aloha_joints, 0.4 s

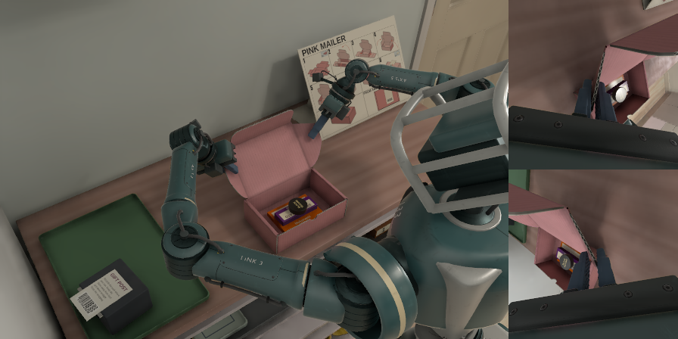R joints 94 39 -91 77 -61 67 3, 568 -117 154, 8 57 -81, 52 -72 -46, 13. L joints 91 42 -88 74 -61 71 -4, 573 155 151, 8 -59 -80, -55 -70 46, 8. Torso joints 370. Base. Camera -245 635 1021, 61 -41 -68, -56 -83 0
[1.590, 0.731, -1.527, 1.295, -1.065, 1.233, -0.071, 0.07, 1.639, 0.673, -1.588, 1.342, -1.073, 1.173, 0.060, 0.12, 0.370, 0.000, 0.000, 0.000]

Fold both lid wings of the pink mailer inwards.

[1.655, 0.760, -1.581, 1.450, -1.183, 1.159, 0.149, 0.00, 1.709, 0.681, -1.648, 1.472, -1.190, 1.113, 0.272, 0.06, 0.370, 0.000, 0.000, 0.000]
